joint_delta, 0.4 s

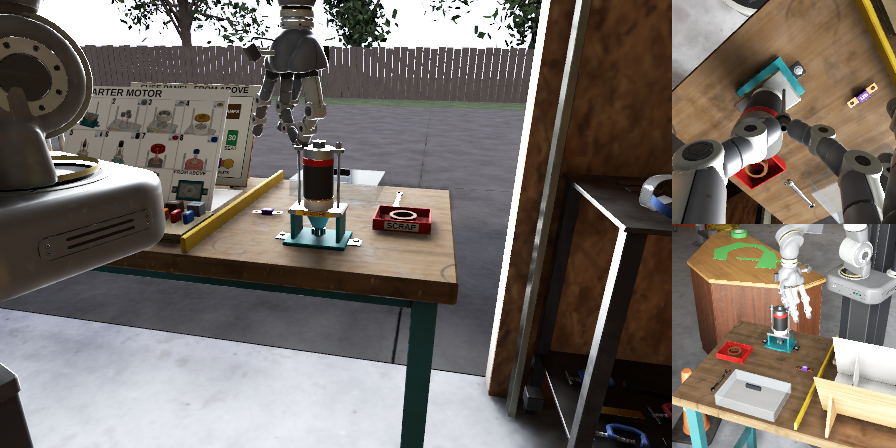R joints 17 9 15 118 -20 62 -88, 496 -25 206, 0 0 -100, 34 94 0, 5, tips 0 -15 175, 30 102 173, 0 13 177, -30 109 170. Torso joints 787. Base. Camera -167 -529 329, 79 50 -34, 54 -84 1

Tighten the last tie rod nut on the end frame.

R456500451497509502952495t500508498i500494503m500488495r500497502 B500500500
